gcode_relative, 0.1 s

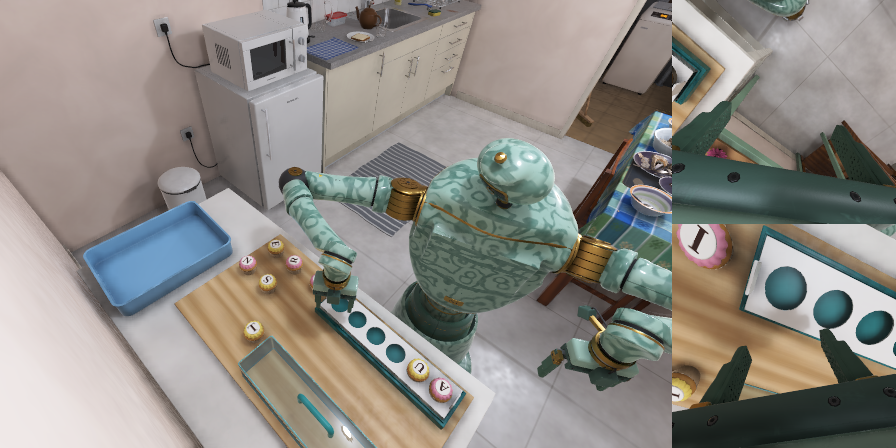R 393 -315 924, 1 1 -100, -28 96 1, 76. L 381 243 1023, 0 0 -100, -21 98 0, 110. Base. Camera 860 -144 1770, -64 -25 -72, -41 91 5

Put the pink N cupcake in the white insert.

T1 G91 G1 X-3.9 Y-22.3 Z-0.2 A0.0 B0.0 C-7.3 S77.2
